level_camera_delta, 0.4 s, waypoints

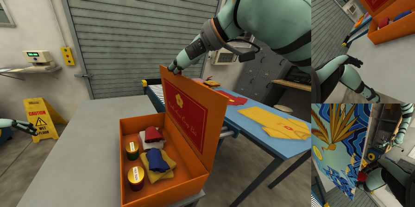R 81 65 357, -5 50 86, -88 39 -27, 14, tips 12 26 104, 18 53 106, 3 52 105. L -445 292 231, 0 100 0, -42 0 -91, 81, tips 12 11 103, 18 -89 104, 3 -89 105. Base. Head -9 14. Camera 504, 2 48 88, 100 -4 0

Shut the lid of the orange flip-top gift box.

R472507491502499492499t500500501i500499500m500500500 L500500500500500500500t500500500i500500500m500500500
